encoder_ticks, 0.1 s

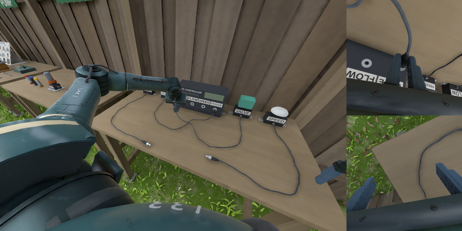R joints 77 55 -71 100 -96 99 -137, 470 -284 982, 0 0 -100, 0 100 0, 110. L joints 95 54 -109 87 67 -60 66, 597 370 936, 45 18 -87, -39 92 -2, 13. Torso joints 406. Base. Head 35 39. Camera 99 49 1345, 63 45 -63, 58 -82 0
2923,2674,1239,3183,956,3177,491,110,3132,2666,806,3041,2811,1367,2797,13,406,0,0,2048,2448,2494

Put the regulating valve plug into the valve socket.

2922,2674,1238,3184,955,3176,491,110,3095,2644,821,2915,2897,1466,2560,0,407,0,0,2048,2448,2494
